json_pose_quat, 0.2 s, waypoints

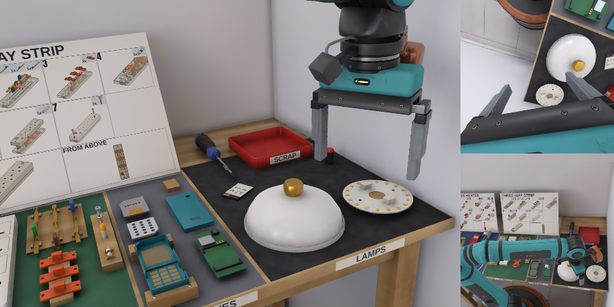R 476 -99 136, 0 0 -100, 0 100 0, 110. Camera -18 -269 369, 72 57 -39, 60 -80 -7
{"arm": {"position": [0.476, -0.099, 0.136], "rotation": [0.000, 0.000, -1.000, 0.000], "gripper": 0.110}}

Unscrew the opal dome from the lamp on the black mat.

{"arm": {"position": [0.476, -0.098, 0.136], "gripper": 0.070}}
